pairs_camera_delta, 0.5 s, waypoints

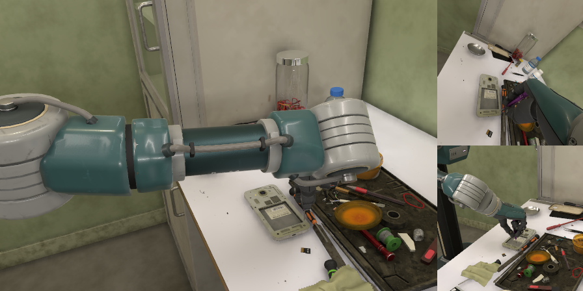R 141 87 596, 6 80 59, 15 -60 79, 0, tips 15 41 124, 25 55 126, 6 53 125, -10 41 62, -21 40 56. Camera 447, -8 -87 -49

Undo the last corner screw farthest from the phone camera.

position x=-4 y=+1 z=+1 rotation rx=+2.8 ry=+31.5 rz=+17.4 grip=+1 thumb thumb_x=+1 thumb_y=+4 thumb_z=-1 index index_x=-2 index_y=-4 index_z=-1 middle middle_x=+0 middle_y=+0 middle_z=+0 ring ring_x=+0 ring_y=+0 ring_z=+0 little little_x=+0 little_y=+0 little_z=+0
